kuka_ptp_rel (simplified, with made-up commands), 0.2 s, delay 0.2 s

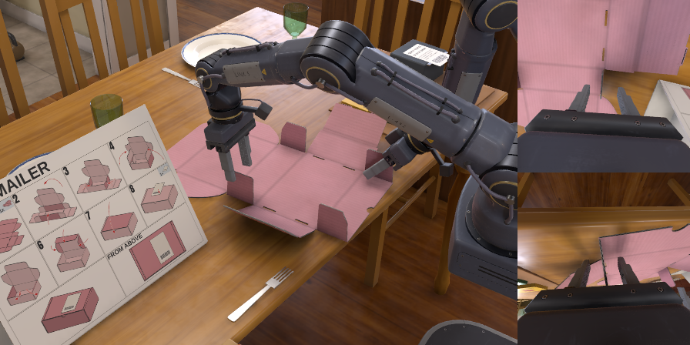R joints -63 73 -33 131 14 -36 36, 402 -26 28, 64 8 -77, -4 100 7, 51. L joints 5 63 7 54 -25 75 12, 602 218 89, -17 -4 -98, -4 100 -3, 51. Torso joints 514. Base. Camera -94 1161 941, 45 -66 -59, -82 -57 0

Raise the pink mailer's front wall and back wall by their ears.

R: PTP_REL {A1 -0.47, A2 0.77, A3 0.01, A4 0.19, A5 0.73, A6 -0.94, A7 0.12}
R: GRIP(11.4)
L: PTP_REL {A1 0.81, A2 1.52, A3 0.04, A4 -0.26, A5 0.27, A6 -1.41, A7 -0.65}
L: GRIP(11.0)
